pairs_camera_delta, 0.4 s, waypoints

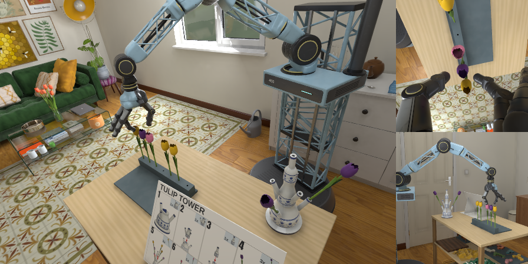R -269 -34 1021, 9 85 52, -84 35 -42, 53, tips 0 -40 176, 30 125 157, 0 37 179, -30 124 157. Base. Camera 776, -11 -83 -54

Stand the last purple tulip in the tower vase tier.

position x=+4 y=+36 z=+20 grip=-37 thumb thumb_x=+0 thumb_y=+12 thumb_z=+0 index index_x=+0 index_y=+1 index_z=+0 middle middle_x=+0 middle_y=-13 middle_z=+0 ring ring_x=+0 ring_y=+0 ring_z=+0 | base forward=+0 left=+0 turn_left=+0.0
